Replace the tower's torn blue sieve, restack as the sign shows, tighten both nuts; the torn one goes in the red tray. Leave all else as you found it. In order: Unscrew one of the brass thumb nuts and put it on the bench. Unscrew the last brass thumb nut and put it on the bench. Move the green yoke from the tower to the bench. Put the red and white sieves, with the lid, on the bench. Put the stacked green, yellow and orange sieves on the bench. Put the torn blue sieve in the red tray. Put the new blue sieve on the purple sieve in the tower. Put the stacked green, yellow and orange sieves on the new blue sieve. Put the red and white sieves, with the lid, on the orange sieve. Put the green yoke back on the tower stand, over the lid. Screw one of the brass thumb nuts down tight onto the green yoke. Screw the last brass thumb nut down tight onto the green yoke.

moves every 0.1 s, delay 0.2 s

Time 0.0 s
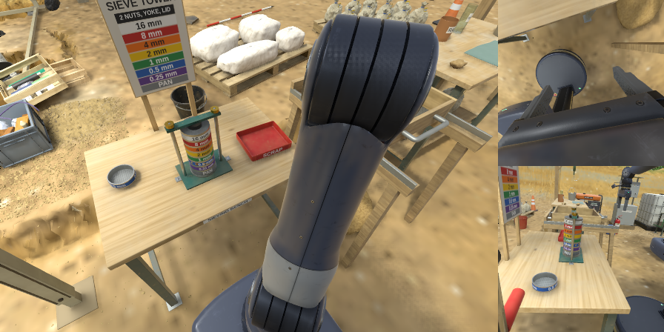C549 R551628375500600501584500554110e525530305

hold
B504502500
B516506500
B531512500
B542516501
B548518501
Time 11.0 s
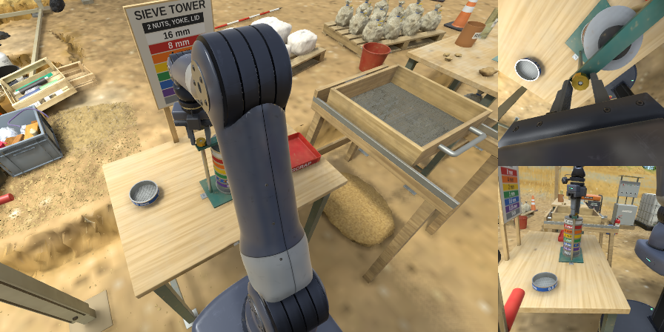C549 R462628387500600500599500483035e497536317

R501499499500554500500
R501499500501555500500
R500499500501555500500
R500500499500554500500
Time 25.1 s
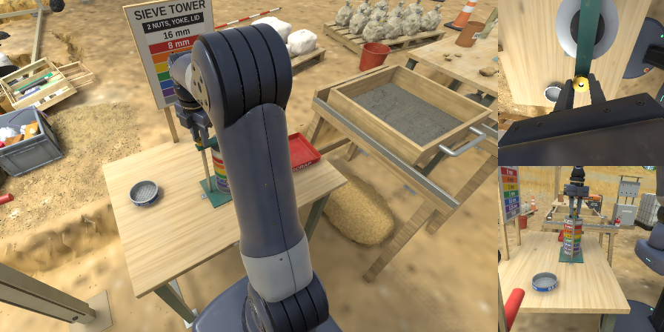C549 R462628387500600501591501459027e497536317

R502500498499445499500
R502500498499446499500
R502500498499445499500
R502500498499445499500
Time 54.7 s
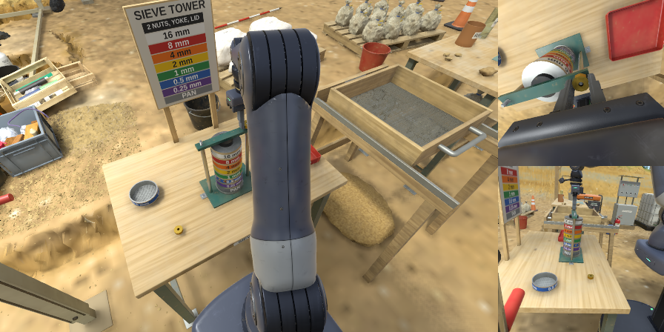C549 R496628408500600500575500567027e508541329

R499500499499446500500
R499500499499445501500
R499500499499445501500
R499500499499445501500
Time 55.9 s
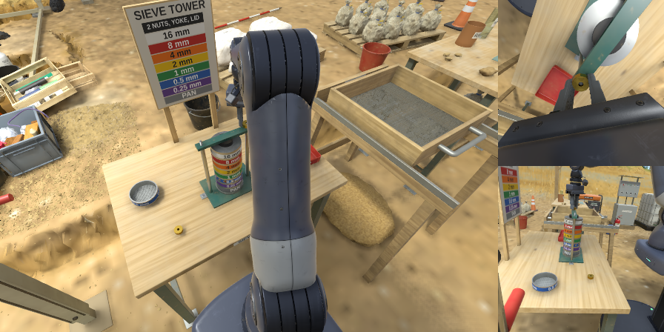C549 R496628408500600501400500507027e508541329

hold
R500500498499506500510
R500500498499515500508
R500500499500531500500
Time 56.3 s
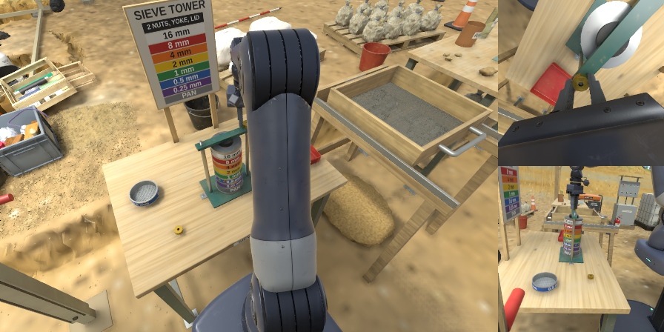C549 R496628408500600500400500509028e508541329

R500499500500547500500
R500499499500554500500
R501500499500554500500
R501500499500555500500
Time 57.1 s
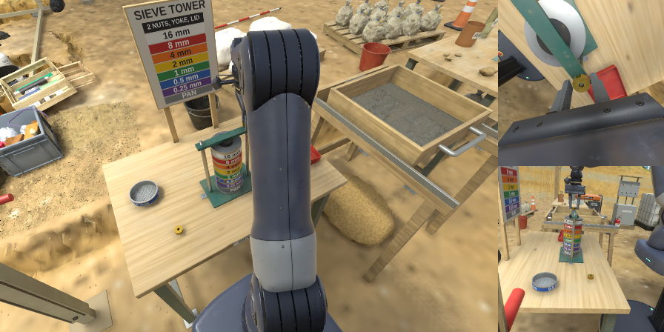C549 R496628408500600500497500600035e508541329

R501500500501555500500
R500499499500556500500
R500499499500554500500
R501500499500555500500
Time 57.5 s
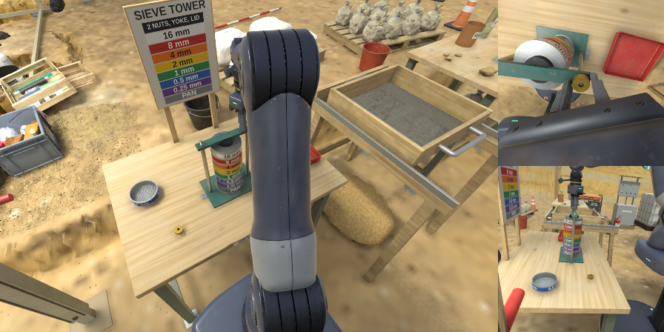C549 R496628408500600500572500570035e508541329

R501500499500554500500
R500499499500555499500
R500499499500555499500
R500499500501555500500
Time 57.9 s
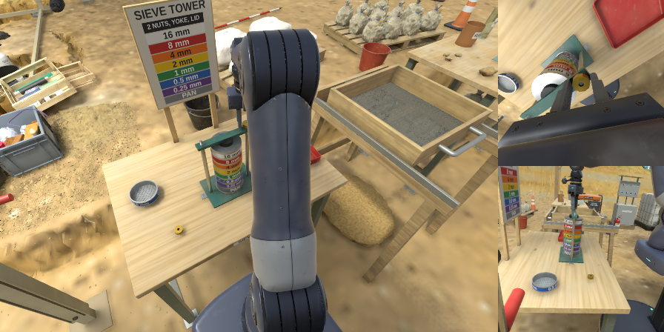C549 R496628408500600500600500494035e508541329

R501499500501554500500
R501500499500555500500
R500500499500555500500
R500499499500554500500
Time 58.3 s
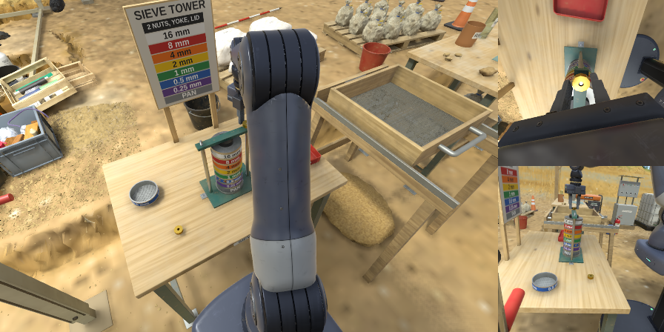C549 R496628408500600500563500422035e508541329

R500499499501555500500
R501499499501555499500
R500499499500556499500
R500500500500555500500
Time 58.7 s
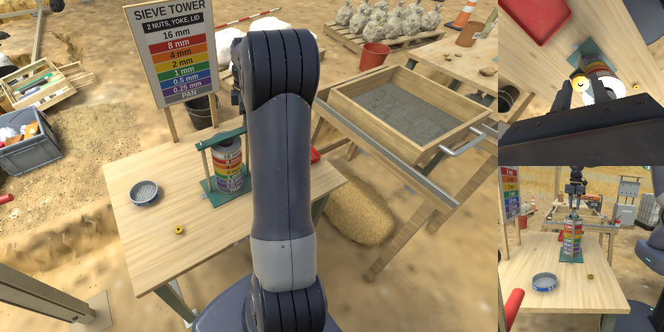C549 R496628408500600500485500401035e508541329

R500500500500549500465
hold
R501499499500497500500
R501499499500471500500
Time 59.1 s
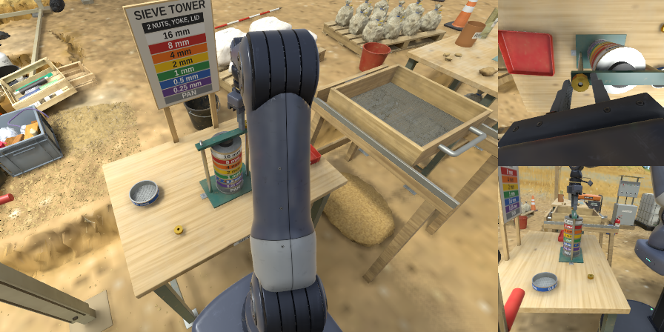C549 R496628408500600499428500430035e508541329

R500499499500453500500
R500500499500446501500
R500500499500446501500
R500500499500445501500
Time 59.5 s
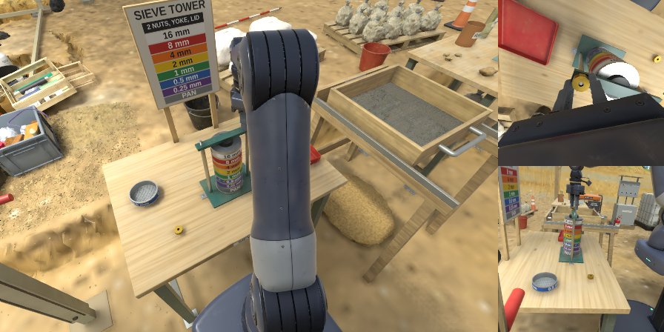C549 R496628408500600500480500402029e508541329

R500500499499445500500
R500500499499446500500
R500500499499445501500
R500500499499444501500
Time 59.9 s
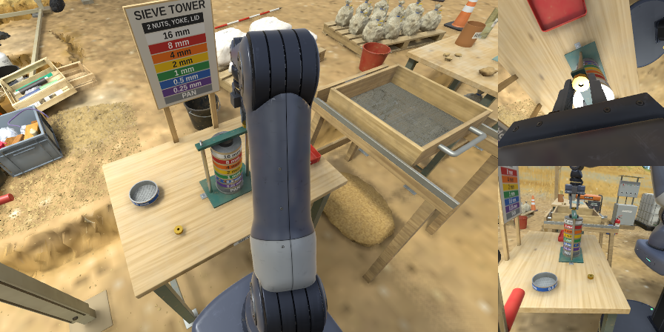C549 R496628408500600500559500419029e508541329

R500500499499445500500
R500500499500446500500
R500500499500446500500
R500500499499445500500
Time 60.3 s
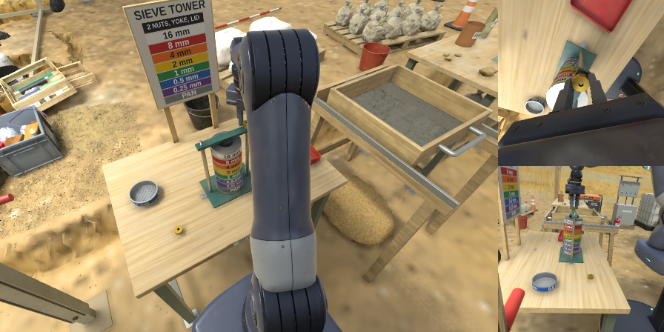C549 R496628408500600500599500489029e508541329

R500500499499445500500
R500500499499446500500
R500500499500446501500
R500500499499446501500
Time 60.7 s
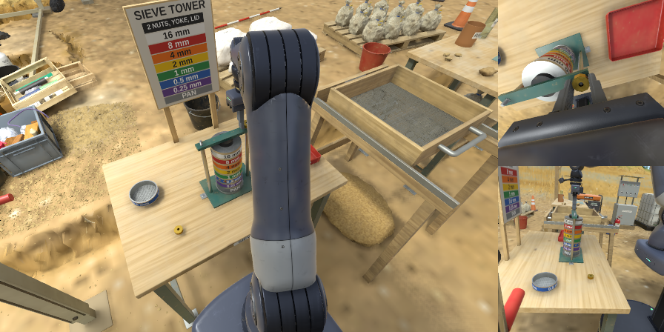C549 R496628408501600500575500566029e508541329

R500500499499444500500
R499500499499446500500
R499500499499446501500
R500500499499445501500
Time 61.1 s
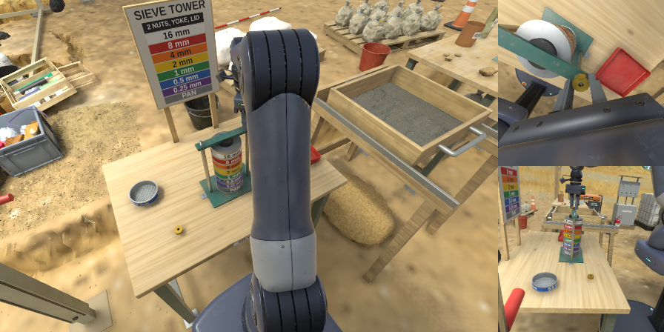C549 R496628408501600500503500600029e508541329

R500500499499446500500
R500501499499445500500
R500501499499445500500
R500501499499446500500
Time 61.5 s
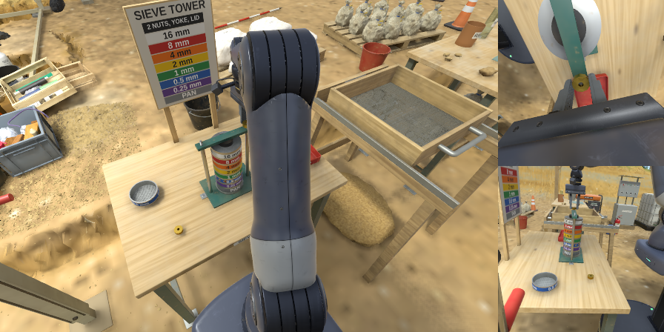C549 R496628408500600500427500568029e508541329

R500501499499449500500
R500501499499467500500
hold
hold
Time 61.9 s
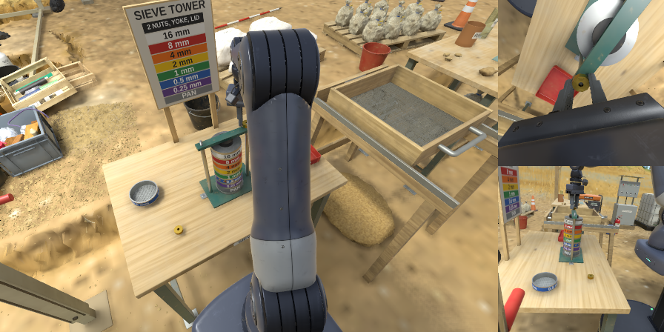C549 R496628408500600500400500507029e508541329

R500501499500500500500
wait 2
R500501499500506500510
R500501499500515500506
R500500499500532500500
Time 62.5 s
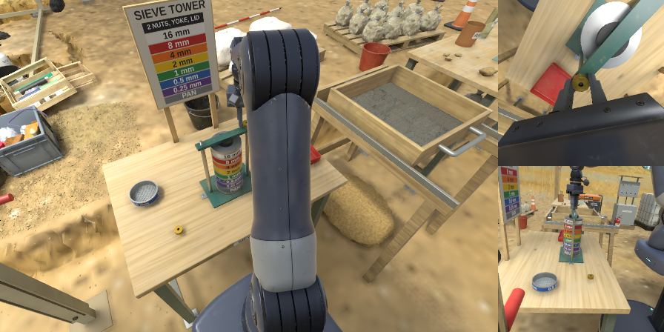C549 R496628408500600500400500507030e508541329

R500499499500547500500
R500499499500553500500
R501499499500554500500
R501499500500555499500
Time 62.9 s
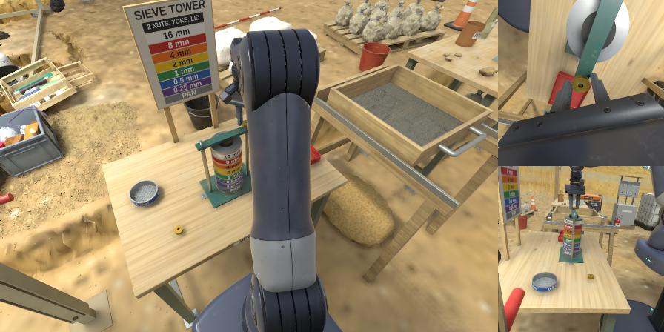C549 R496628408500600500418500557035e508541329

R500499500500555499500
R500500499501555500500
R501500499501555500500
R501499499500555500500
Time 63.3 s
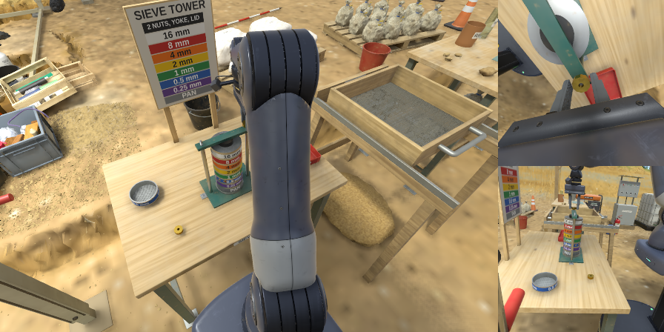C549 R496628408500600500486500599035e508541329

R500499500500554500500
R500499499500555500500
R500500499500554500500
R501500499500555500500
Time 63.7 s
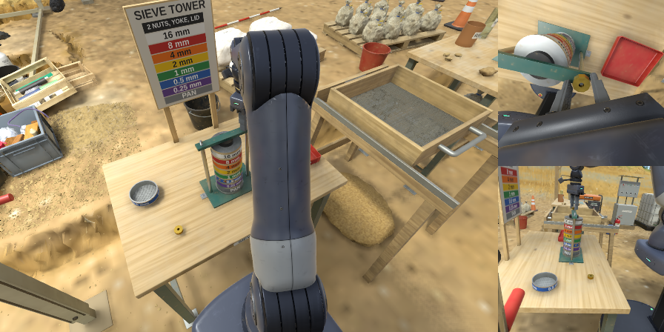C549 R496628408500600500565500576035e508541329

R501500499500554499500
R500499499500554499500
R500499500501554500500
R500499500501554500500
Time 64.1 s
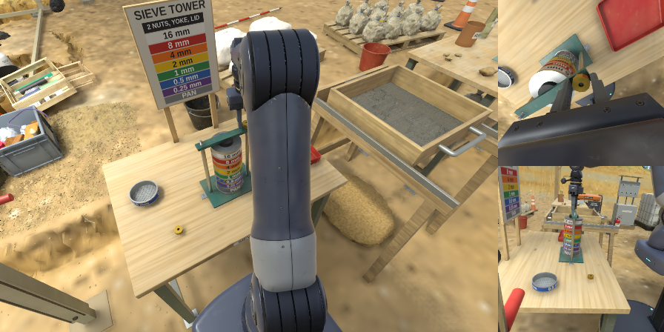C549 R496628408500600500600500504035e508541329

R501499499500556500500
R500500499500555500500
R500500499500554500500
R500499499500554500500
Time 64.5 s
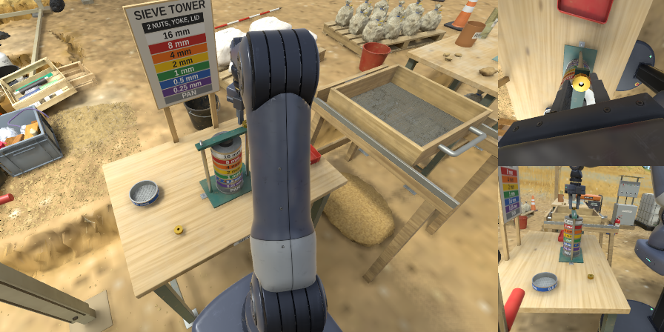C549 R496628408500600500570500428035e508541329

R501499499501553500500
R501499499501555499500
R501500499500551499465
R500500500500526500500
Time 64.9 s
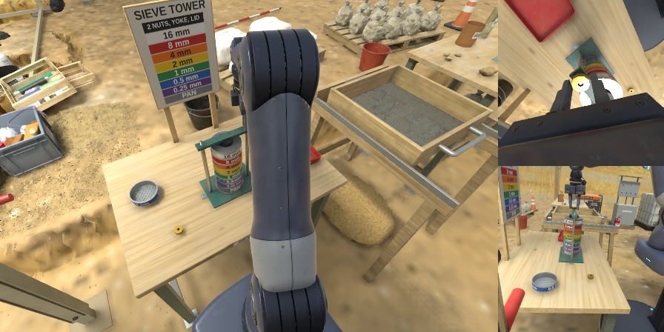C549 R496628408500600500495500400035e508541329

R500499500500499500500
R500498499500486500500
R500496499500480500500
R500496499500467501500
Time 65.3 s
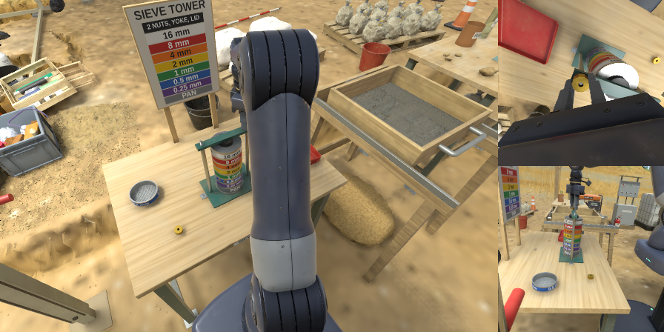C549 R496628408500600500468500405027e508541329

R500496499500454501500
R500496499500449500500
R500496499500448500500
R500496499499447501500
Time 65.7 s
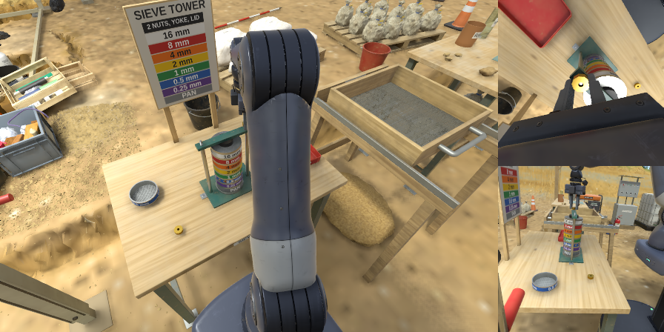C549 R496628408500600500524500403027e508541329

R500496499499447501500
R500496499499447500500
R500496499500447500500
R500496499500446500500
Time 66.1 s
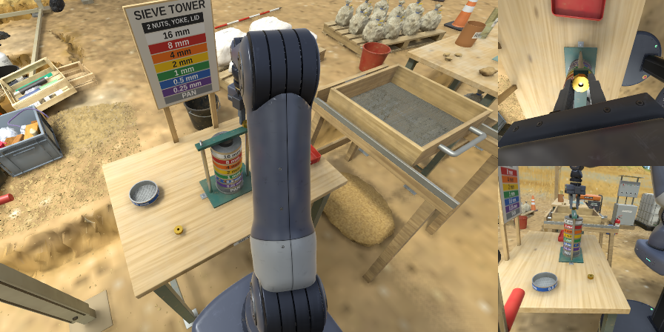C549 R496628407500600500586500450027e508541329

R500496499500447500500
R500496499499447500500
R500496499499447500500
R499496499500446501500
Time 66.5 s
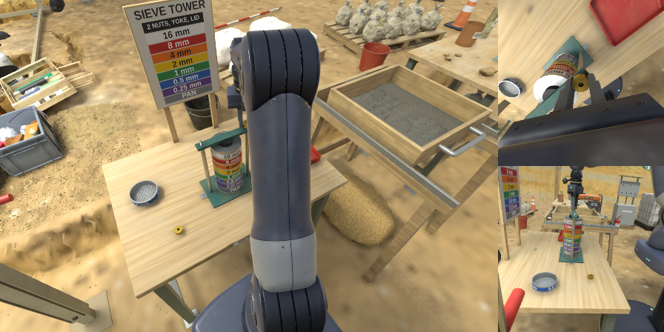C549 R496628407500600500596500527027e508541329

R499496499500446501500
R499496499500446501500
R499497499500448501500
R499497499499446501500
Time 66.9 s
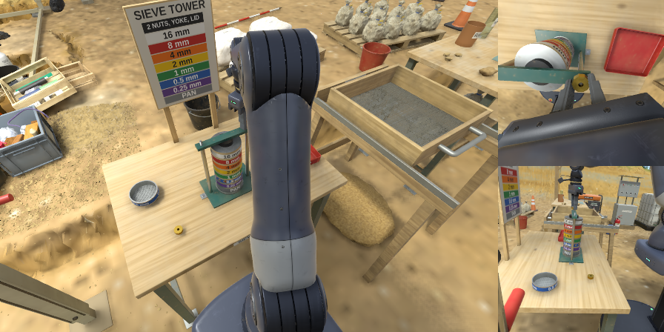C549 R496628408501600500546500589027e508541328

R499497499499446501500
R499497499499447501500
R499497499499446501500
R499497498499447501500
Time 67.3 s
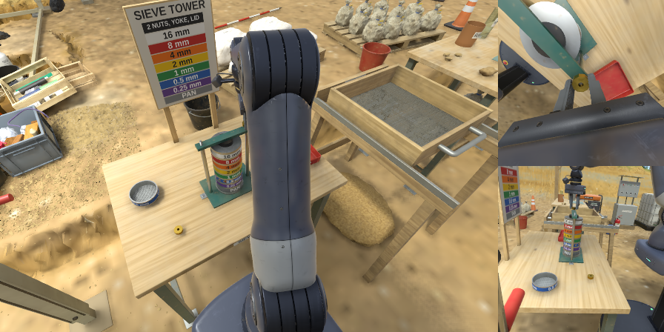C549 R496628408500600500468500595027e508541329

R499497498499448500500
R499497498499446500500
R500498498499450501500
R500500499500469501500
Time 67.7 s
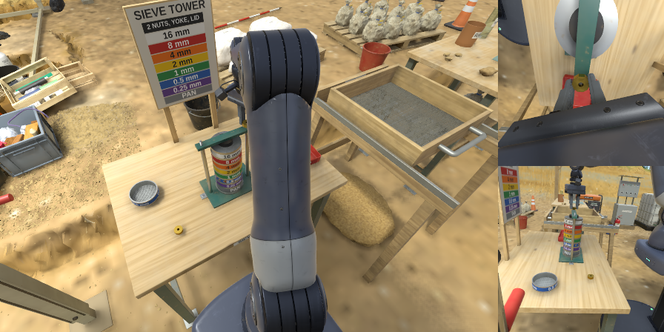C549 R496628408501600500410501543027e508541329

R500500499500490500500
hold
hold
R500492499500502500500
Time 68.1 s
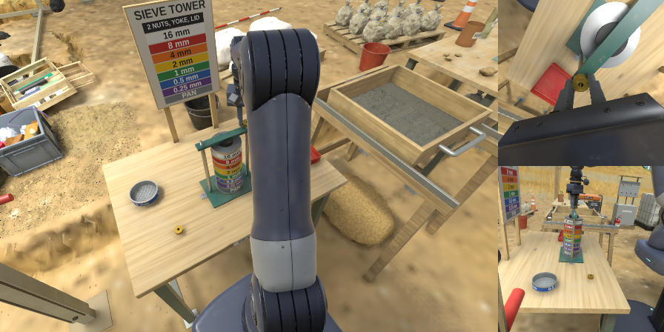C549 R496627408500600500400500506027e508541329

R502485497500505500500
R513486490500512500500
R525495484500518500500
R528515483500523500500
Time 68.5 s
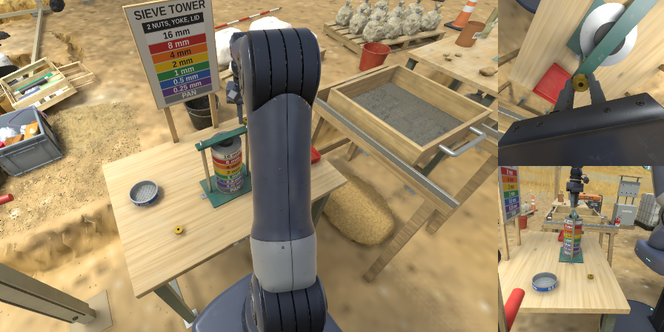C549 R497624407500600500401500512027e510539326

R525535484500526500500
R522545485500526500500
R521546486500526500500
R520546487500526500500
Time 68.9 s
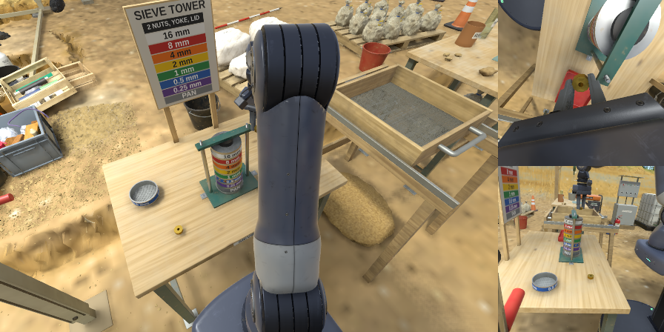C549 R508633400500600500411500546027e514538325

R520546487500525499500
R520546486500526499500
R519545485501526500500
R518545484501525500500
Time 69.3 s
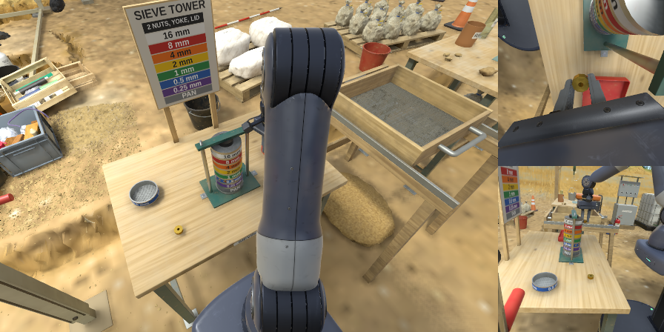C549 R517654395500600499436501577027e517542331

R516547482500526500500
R514546481500525499500
R512544481500524499500
R509540484500519500500
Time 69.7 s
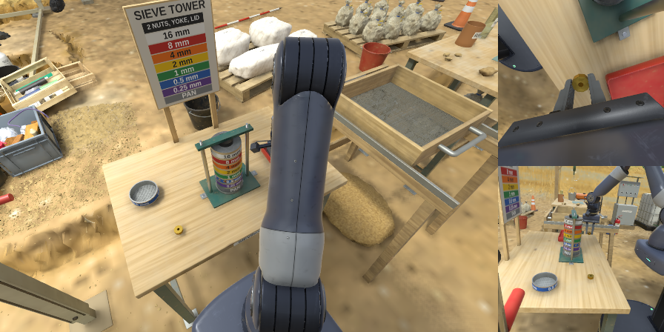C549 R525675388500600500471500596027e522549339

R505532491500511500500
R502522496
R501513499
R500505499
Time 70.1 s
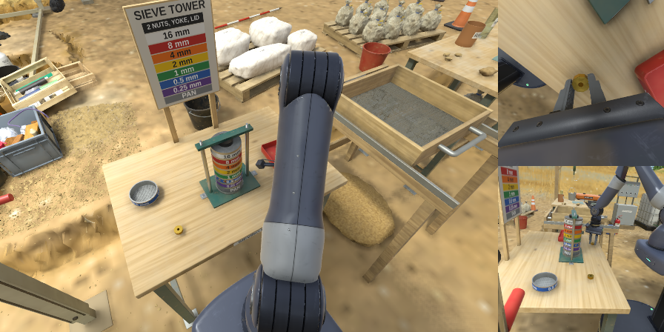C549 R528692382500600500495500600027e524557347

hold
R500501499500500500500
hold
R500501499500500500519
hold
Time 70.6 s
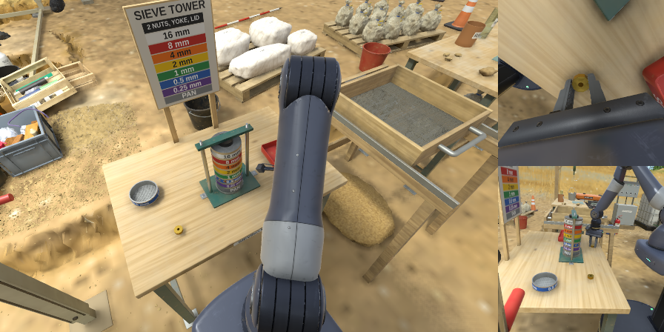C549 R529694382500600500495500600027e525558348

hold
hold
R500499500
hold
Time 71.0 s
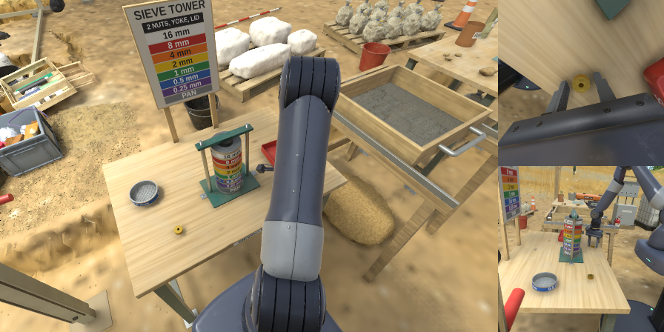C549 R529694382500600500495500600046e525558348

hold
R498482500500498500500
R495465501500497500500
R488455503500495500500
R482452505500493500500
R480451506500492500500
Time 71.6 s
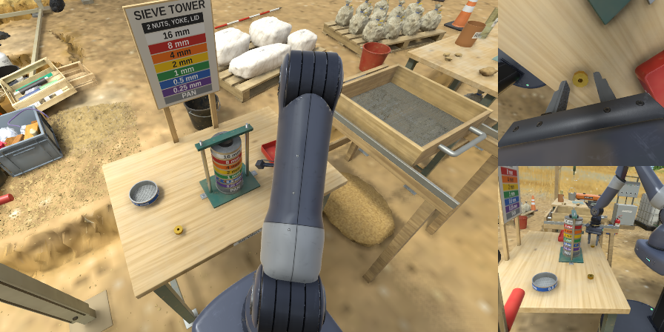C549 R527684383500600500492500600046e522550341

R479451506500493500500
R479450507500493500500
R479450507500492500500
R479452506499492501500
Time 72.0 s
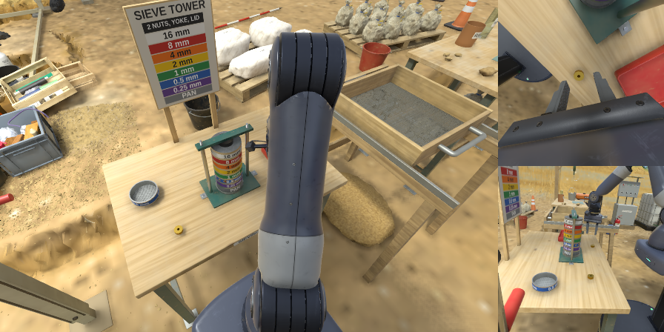C549 R518663386501600500480500598046e516540327

R479452506499493501500
R479452507500493500500
R478453507500492500500
R473456508500492500500
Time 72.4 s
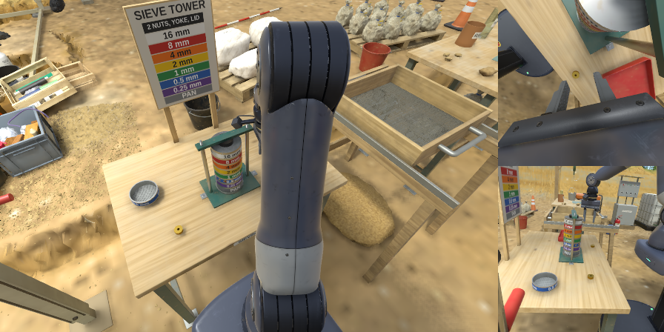C549 R508641388500600500469500595046e513534317

R467461510500492500500
R460470513500492500500
R455479514500492501500
R460489513500493501500
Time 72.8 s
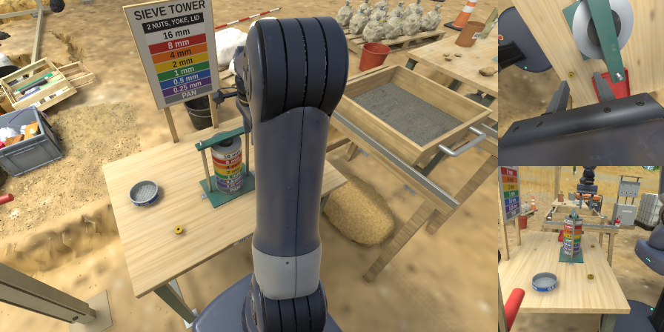C549 R495622392501600500457500590046e508533315

R469496510500495500500
R483499505500497500500
R494500501
hold
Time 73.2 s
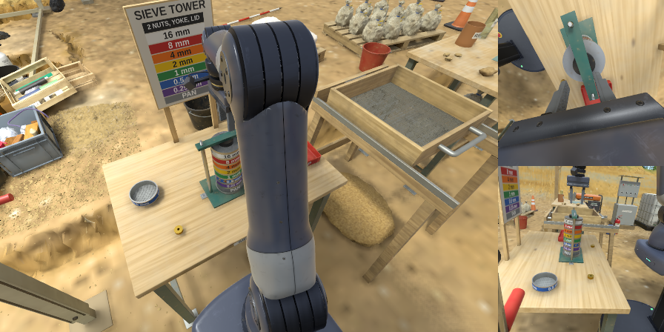C549 R479618397501600500449500586046e503536320

hold
hold
hold
R502499500
hold
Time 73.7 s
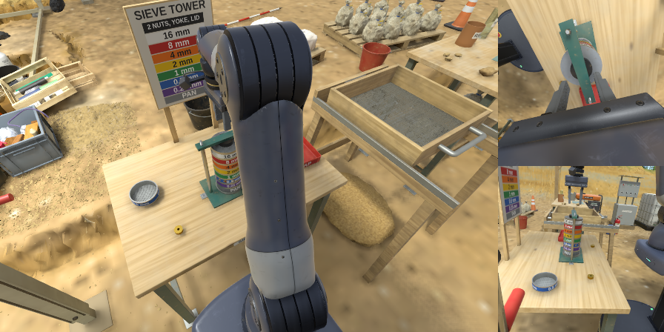C549 R479618397500600500449500586046e503536320

hold
hold
R501511499
R502522500500501500500
R501527500
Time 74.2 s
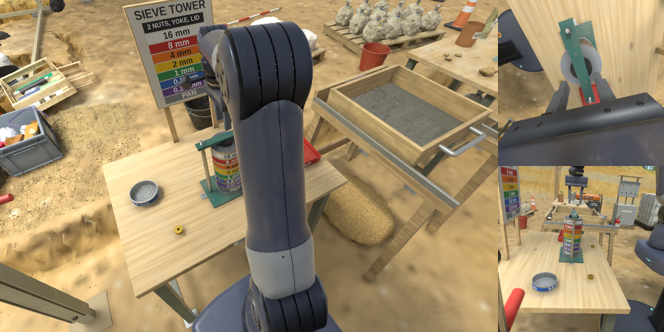C549 R479618398500600500449500586046e503536320

R501525500
R500519499
R501511499
R500505499
